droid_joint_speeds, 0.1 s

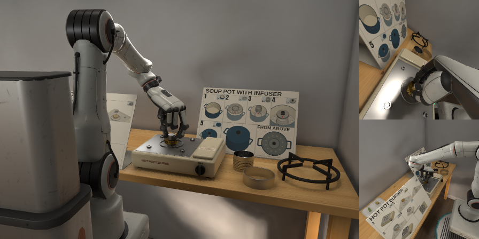R joints -4 4 108 -66 101 87, 502 -99 115, 0 1 -100, -27 -96 0, 29, tips 21 40 177, 34 86 179, 9 94 178, -14 57 93, -30 56 84. Torso joints 352. Base. Camera -534 -368 451, 94 22 -25, 22 -97 0

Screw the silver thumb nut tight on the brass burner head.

[0.00, 0.00, 0.00, 0.00, 0.00, 0.00, 0.90, 0.008, 0.031, -0.001, -0.001, -0.020, 0.001, 0.000, -0.022, 0.000, 0.000, 0.000, -0.030, 0.000, 0.000, -0.030, 0.000, 0.000, 0.000, 0.00]
